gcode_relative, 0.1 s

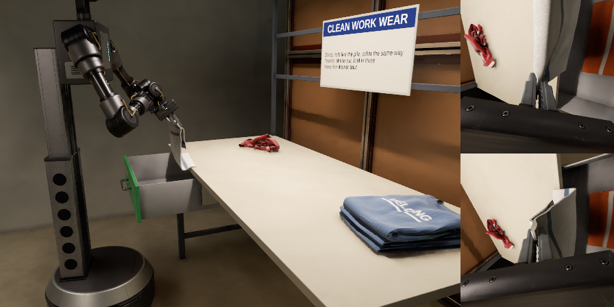R 459 -83 1034, 56 12 -82, -80 -17 -57, 5. L 409 161 1034, 57 -4 -82, -82 5 -57, 6. Base. Camera 432 -1898 1340, 15 96 -24, 99 -16 -1

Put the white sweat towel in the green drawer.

T1 G91 G1 X-2.4 Y5.0 Z-9.6 A-0.1 B1.4 C-0.1 S0.0
T2 G91 G1 X-2.5 Y5.9 Z-9.9 A0.0 B1.9 C0.9 S6.4
